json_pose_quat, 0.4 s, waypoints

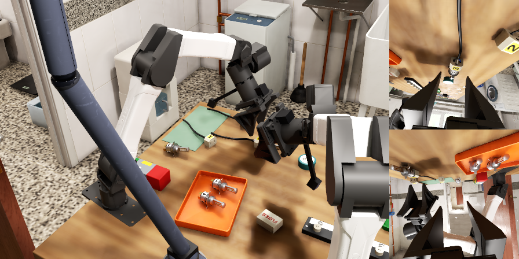R 329 29 135, 0 90 -43, -99 -5 -11, 54. L 474 155 63, 5 -54 -84, 100 10 0, 54. Camera -392 -417 779, 60 56 -57, 66 -75 -5
{"right": {"position": [0.329, 0.029, 0.135], "rotation": [0.399, -0.632, 0.561, 0.354], "gripper": 0.054}, "left": {"position": [0.474, 0.155, 0.063], "rotation": [0.207, 0.644, 0.712, -0.190], "gripper": 0.054}}

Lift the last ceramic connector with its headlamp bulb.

{"right": {"position": [0.329, 0.029, 0.136], "rotation": [0.400, -0.632, 0.562, 0.354]}, "left": {"position": [0.475, 0.142, 0.020], "rotation": [0.208, 0.647, 0.708, -0.192]}}
